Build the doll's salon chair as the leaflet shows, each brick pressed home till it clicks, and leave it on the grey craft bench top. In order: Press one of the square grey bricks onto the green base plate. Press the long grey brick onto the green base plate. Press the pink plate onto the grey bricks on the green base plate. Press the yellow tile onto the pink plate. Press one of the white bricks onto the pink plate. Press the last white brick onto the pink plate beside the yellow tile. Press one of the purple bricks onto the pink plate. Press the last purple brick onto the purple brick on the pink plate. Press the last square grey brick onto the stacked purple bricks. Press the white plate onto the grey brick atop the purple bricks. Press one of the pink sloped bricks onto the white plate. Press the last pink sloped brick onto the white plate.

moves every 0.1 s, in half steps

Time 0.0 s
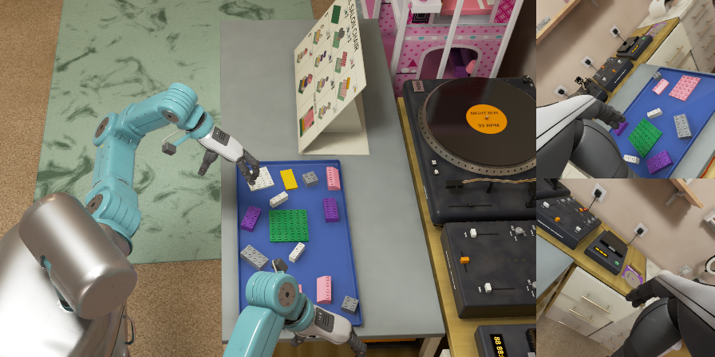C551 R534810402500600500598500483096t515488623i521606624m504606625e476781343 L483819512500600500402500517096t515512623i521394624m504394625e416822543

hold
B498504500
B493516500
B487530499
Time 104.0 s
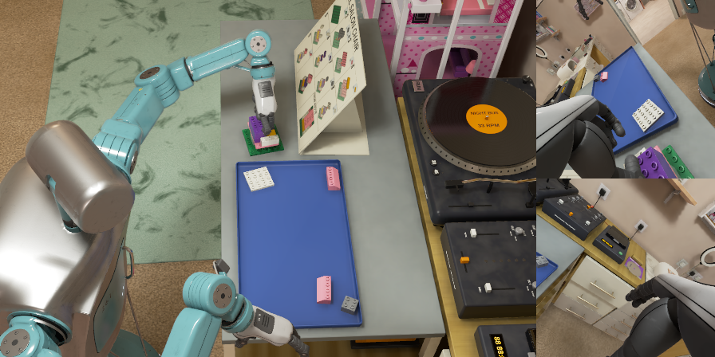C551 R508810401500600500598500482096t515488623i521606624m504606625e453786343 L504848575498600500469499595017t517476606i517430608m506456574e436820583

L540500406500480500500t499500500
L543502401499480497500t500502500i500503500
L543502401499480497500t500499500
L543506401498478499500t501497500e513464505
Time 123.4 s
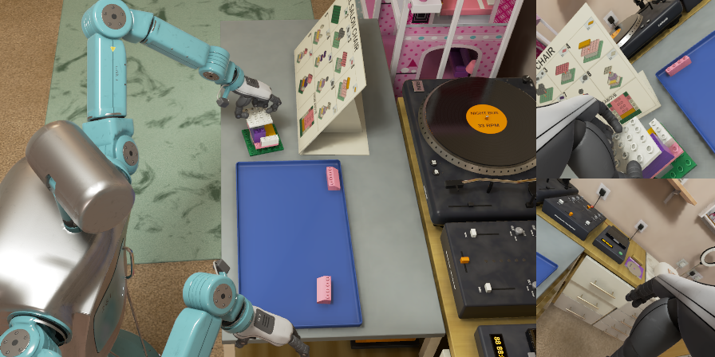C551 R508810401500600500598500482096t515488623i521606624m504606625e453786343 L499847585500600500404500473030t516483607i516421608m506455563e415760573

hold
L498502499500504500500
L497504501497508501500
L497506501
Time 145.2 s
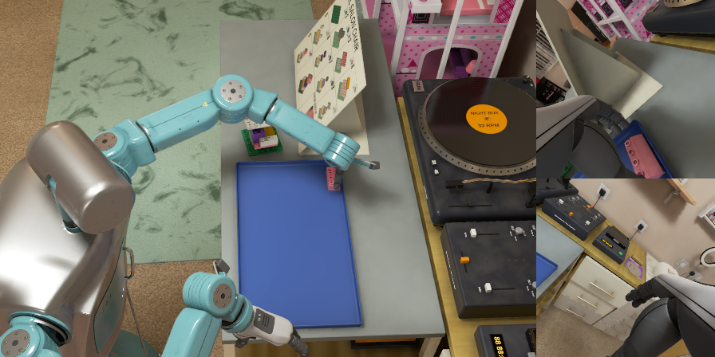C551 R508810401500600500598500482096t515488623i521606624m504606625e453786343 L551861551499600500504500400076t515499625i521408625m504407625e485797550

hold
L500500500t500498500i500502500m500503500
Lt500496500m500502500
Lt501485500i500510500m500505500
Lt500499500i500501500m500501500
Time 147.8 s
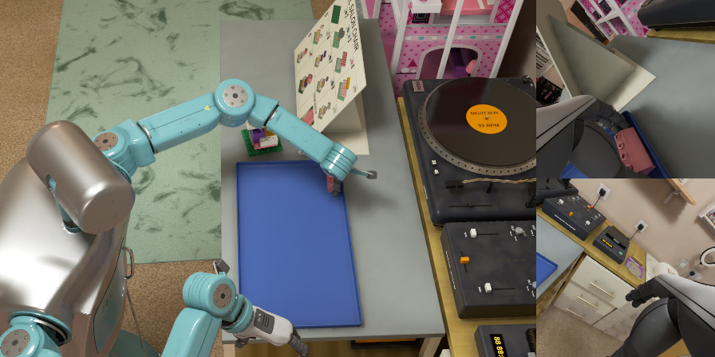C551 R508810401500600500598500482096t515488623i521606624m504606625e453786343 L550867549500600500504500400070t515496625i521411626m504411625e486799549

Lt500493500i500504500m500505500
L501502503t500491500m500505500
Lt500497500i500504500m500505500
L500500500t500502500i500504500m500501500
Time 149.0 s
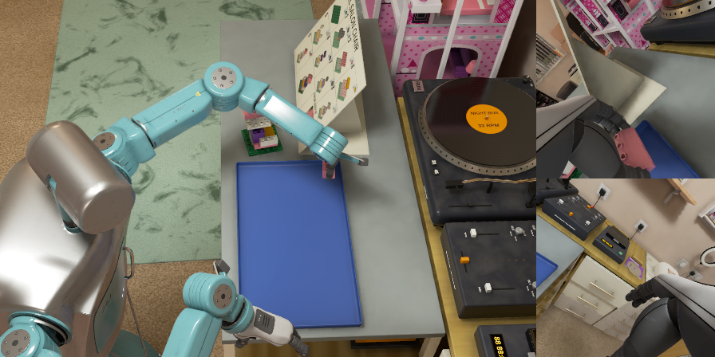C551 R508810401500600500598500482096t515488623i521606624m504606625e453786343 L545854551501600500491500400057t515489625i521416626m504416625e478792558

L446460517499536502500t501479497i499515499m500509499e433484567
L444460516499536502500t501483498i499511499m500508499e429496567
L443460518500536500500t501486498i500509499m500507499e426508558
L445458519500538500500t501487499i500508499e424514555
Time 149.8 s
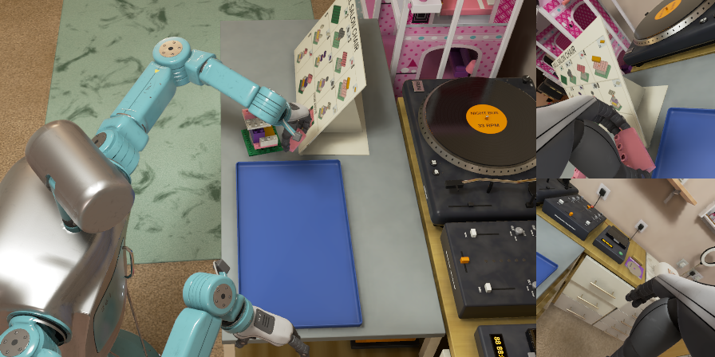C551 R508810401500600500598500482096t515488623i521606624m504606625e453786343 L522838559501600501441501419058t515490624i521417625m504417625e447797582

L454490537499538502500
L458496541499538502500
L460498542499538502500e429564510
L460500542500538500500
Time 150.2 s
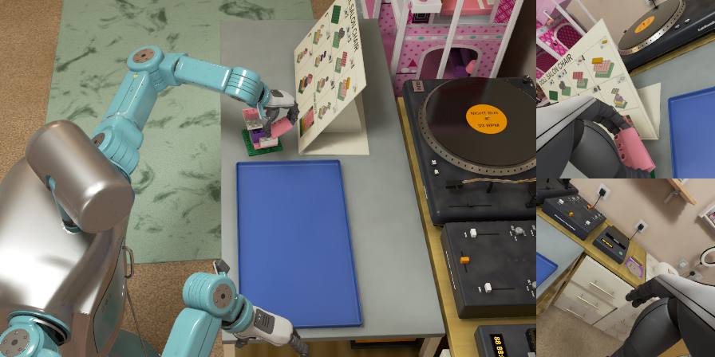C551 R508810401500600500598500482096t515488623i521606624m504606625e453786343 L513836568500600500421500439058t515490624i521417625m504417625e431809586

L461500540500538500500t501476496
L460500542502536501500
L460500542502536501500
L465502536500532500500t501477497i499514498m500509498
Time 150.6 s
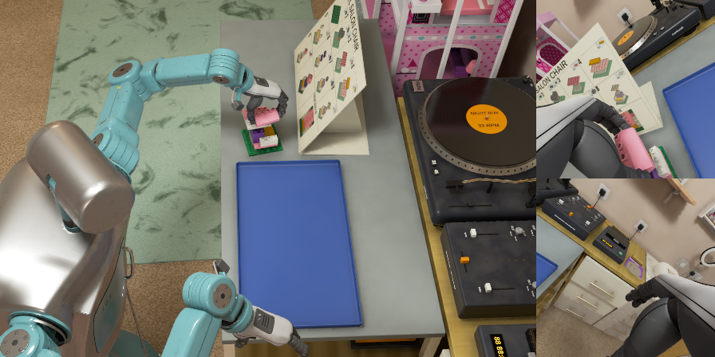C551 R508810401500600500598500482096t515488623i521606624m504606625e453786343 L504836576500600500407500462058t515490624i521417626m504417625e418820585

L473502529500526500500
L484508518500516500500e483520493
L494512508t501478497i500513499m500508499e496514495
L499510502
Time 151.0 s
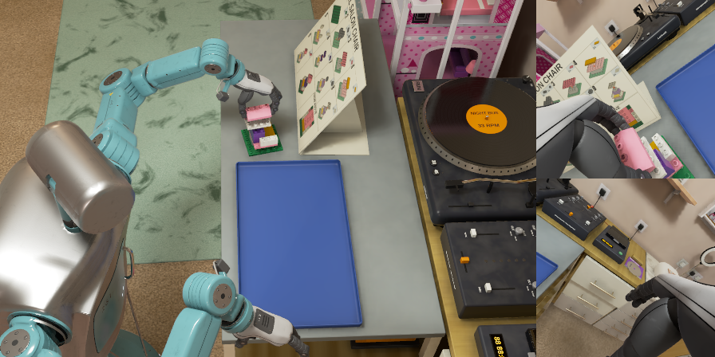C551 R508810401500600500598500482096t515488623i521606624m504606625e453786343 L500838581501600500403501475058t515490624i521417625m504417625e414825584

Lt501479498i500512499
hold
Lt501478498i500513499
L500500500502500501500t501476497i500514499m500509499
L501502498504502502500t501475496
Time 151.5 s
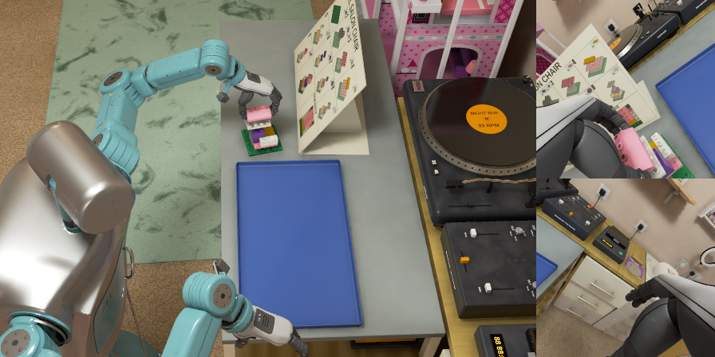C551 R508810401500600500598500482096t515488623i521606624m504606625e453786343 L500838581500600500403500474058t515490625i521417625m504417625e414825584

L499506497505502503500t501473495i499516498m500510498
L499512497
L500518500t501474496
L499520502t501475496
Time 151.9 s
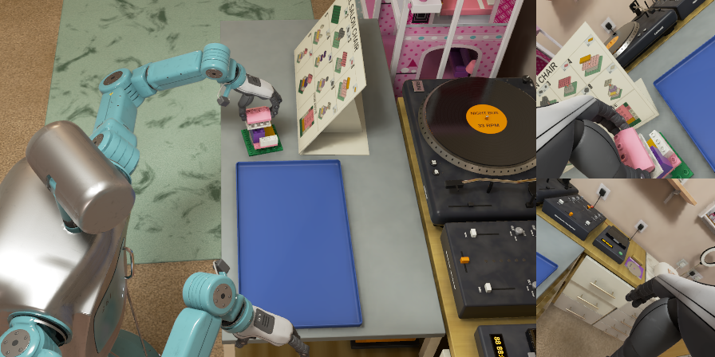C551 R508810401500600500598500482096t515488623i521606624m504606625e453786343 L500841580499600503403500475058t515489624i521417625m504417625e413825584

L498520504t501476497i500515499
L498514504t501477497i500514499m501509499
L501506503t501478497i500513499
L502502501t500479498
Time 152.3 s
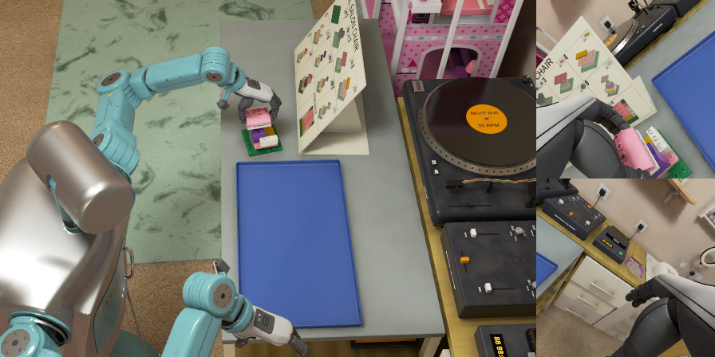C551 R508810401500600500598500482096t515488623i521606624m504606625e453786343 L500843581499600503403500475058t515490624i521417625m504417625e412826583

hold
hold
L496502498t501476496m500509498
Lt501473496i500516498m500510498
L500502500t502472495m500511498
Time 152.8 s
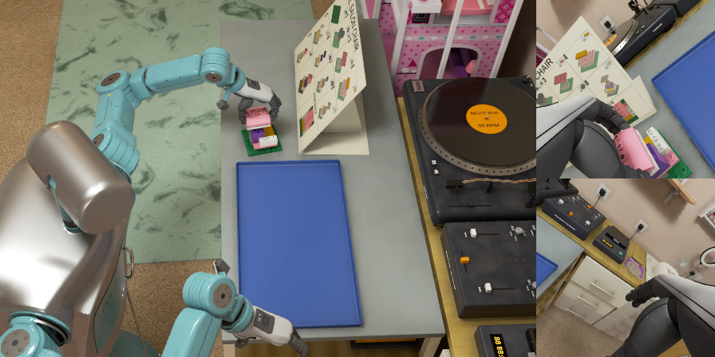C551 R508810401500600500598500482096t515488623i521606624m504606625e453786343 L500844581499600503403500475058t515490624i521417625m504416625e412826583

hold
Lt502474496i499516498
Lm500510498
hold
Lt502471495i499517498m500511498
L500508500t503460490i499525496m500515497
L500512500t503458489i499526495m500516496
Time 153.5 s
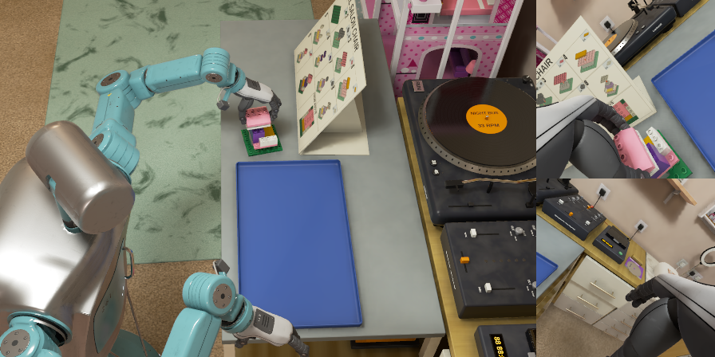C551 R508810401500600500598500482096t515488623i521606624m504606625e453786343 L500844581499600503403500475057t515489624i521417625m504417625e412826583

L502516501t504457488i500527495m500517496
L501522503501500503500
L501526503
L501528503498500504500e497510496
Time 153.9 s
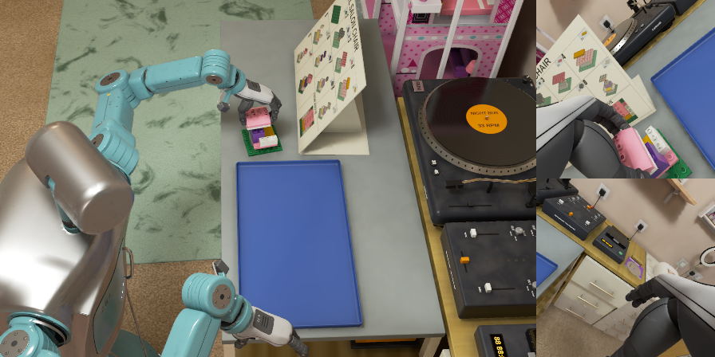C551 R507810401500600500598500482096t515488623i521606624m504606625e453786343 L500845581499600504403500475057t515490624i521418625m504418625e411825583

L501524503497500505500
L502524501498500508500
hold
L499524502
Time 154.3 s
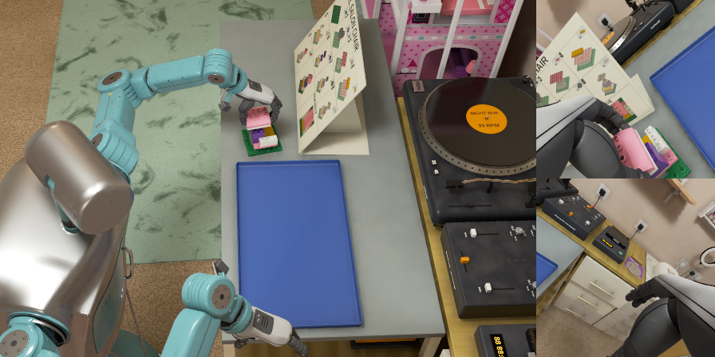C551 R507810401500600500598500482096t515488623i521606624m504606625e453786343 L500845581497600503403498475057t515491624i521419625m504418624e413825583

hold
hold
L499512502499500502500t501477497i499513498m500507499
L497502501499500497500t500499500i500501500m500501500
L497502501500500496500t500501500i500499500m500499500
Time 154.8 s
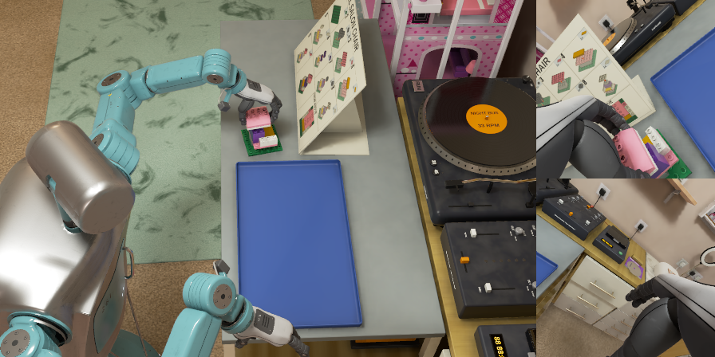C551 R508810401500600500598500482096t515488623i521606624m504606625e453786343 L500845581499600503403500475060t515492624i521418625m504417625e412826583

L497502501t500501500i500499500m500499500
Lt500501500i500498500m500498500
L500500500t500502500i500498500m500498500
L500498500t500508499i500491500m500491500
L500490500t500511499i500487500m500486500
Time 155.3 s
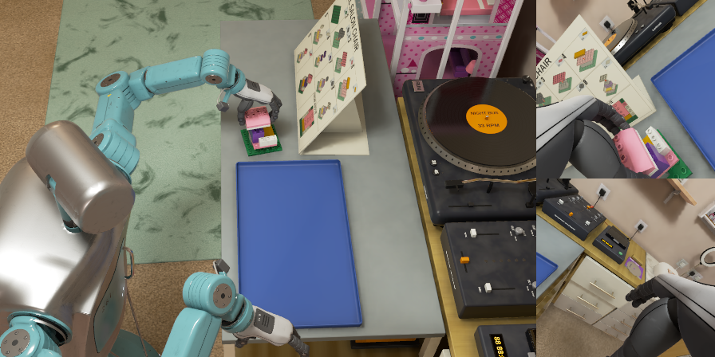C551 R508810401500600500598500482096t515488623i521606624m504606625e453786343 L500845581500600503403500475067t515495624i521414625m504414625e411826583

L502478501499500502500t500512500i500488501m500485501
L502464501500500504500t500507500i500492500m501491500
L503450504499500506500t500503501m501498500e529480509
L502442513499500506500e537478508
